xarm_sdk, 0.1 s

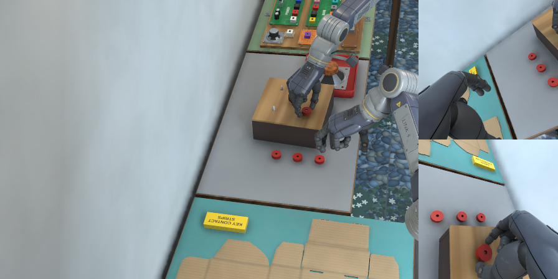R 506 -60 99, 0 -1 -100, 68 73 -1, 19, tips 14 23 124, 15 71 125, 7 44 69, -10 41 61, -22 40 55. L 401 185 191, 0 0 -100, -100 0 0, 84, tips 15 3 125, 24 -96 125, 7 -96 125, -10 -40 66, -21 -39 59. Base. Camera 424 1342 1288, 19 -71 -67, -98 -17 -10
right.set_servo_cartesian([506.3, -60.4, 98.8, -179.5, 0.0, 137.2])
right.set_gripper_position(171)
right.move_thumb(14.3, 23.2, 124.3)
right.move_index(14.8, 71.2, 125.4)
right.move_middle(6.7, 43.7, 69.1)
right.move_ring(-9.8, 40.9, 61.5)
right.move_little(-21.8, 40.3, 55.2)
left.set_servo_cartesian([401.4, 184.5, 191.3, 179.8, 0.0, -90.1])
left.set_gripper_position(740)
left.move_thumb(15.0, 2.6, 124.6)
left.move_index(23.9, -95.8, 125.5)
left.move_middle(6.9, -96.2, 124.9)
left.move_ring(-10.2, -39.8, 66.4)
left.move_little(-21.3, -39.4, 59.5)
base.move(0.0, 0.0, 0.0)

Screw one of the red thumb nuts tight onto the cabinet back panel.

right.set_servo_cartesian([506.9, -59.5, 99.2, -180.3, 0.2, 154.8])
right.set_gripper_position(178)
right.move_thumb(15.2, 22.3, 124.3)
right.move_middle(6.7, 43.6, 73.1)
right.move_ring(-9.9, 40.7, 63.5)
right.move_little(-20.7, 38.9, 58.6)
left.set_servo_cartesian([401.4, 184.7, 191.2, 179.8, 0.0, -90.1])
left.set_gripper_position(743)
left.move_thumb(15.1, 2.9, 124.4)
left.move_index(23.9, -95.7, 125.4)
left.move_middle(6.9, -96.4, 124.9)
left.move_ring(-10.3, -39.8, 66.5)
left.move_little(-21.0, -39.4, 59.5)
base.move(-0.1, 0.0, 0.0)
